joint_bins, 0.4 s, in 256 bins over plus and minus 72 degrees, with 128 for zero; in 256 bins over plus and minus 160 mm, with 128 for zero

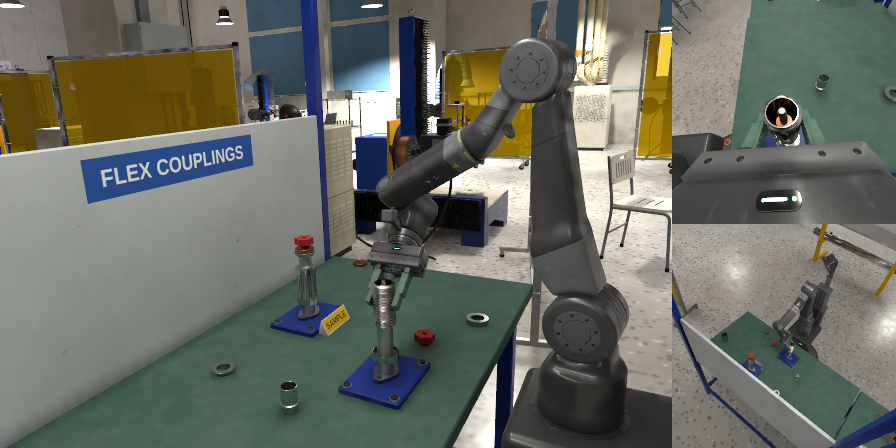R joints 8 20 101 51 76 61, 410 77 177, 0 76 -64, 100 -1 -1, 45. Torso joints 392. Base. Camera 11 912 580, 50 -83 -26, -86 -50 -5

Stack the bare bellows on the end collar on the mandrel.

128 137 131 131 121 118 90 128 128 128 128
